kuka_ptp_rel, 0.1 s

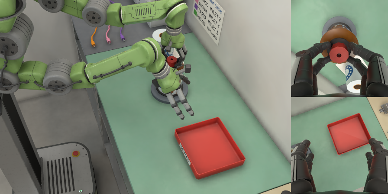R joints 14 -20 93 44 149 101 -121, 607 -331 236, 53 -13 -84, -25 -97 0, 126, tips 18 -74 147, 18 74 147, -18 74 147, -18 -74 147. L joints -25 62 -1 45 130 135 123, 642 -67 182, 0 0 -100, -85 53 0, 36, tips 19 26 146, 18 -27 146, -18 -25 146, -18 25 146. Torso joints 806. Base. Camera 271 -1090 1128, 17 66 -73, 97 -24 0

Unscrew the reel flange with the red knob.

R: PTP_REL {A1 -0.03, A2 0.05, A3 -0.03, A4 -0.04, A5 -0.02, A6 -0.01, A7 0.02}
L: PTP_REL {A1 -0.02, A2 -0.08, A3 0.87, A4 -1.13, A5 0.38, A6 -0.54, A7 -11.20}
L: GRIP(43.7)
L: SET_index({index_x 0.0, index_y 1.6, index_z 0.0})
